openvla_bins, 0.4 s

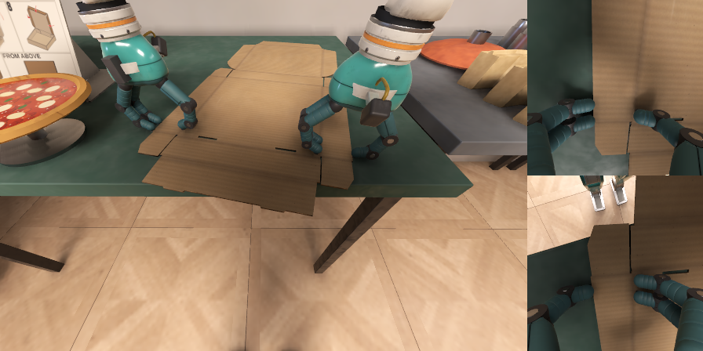R 121 -40 314, -8 63 78, -97 -23 9, 49, tips 0 -35 130, 12 31 131, -12 31 131. L -182 -94 358, 8 65 75, 97 11 -21, 47, tips 0 31 130, 12 -33 131, -12 -33 131. Base. Head 0 50. Camera 217, 0 -64 -76

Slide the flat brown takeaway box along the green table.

128 130 126 128 126 126 68 128 131 128 128 128 128 128 128 128 129 132 125 129 128 125 66 128 128 128 128 130 127 128 130 128 128 128 128 128 128
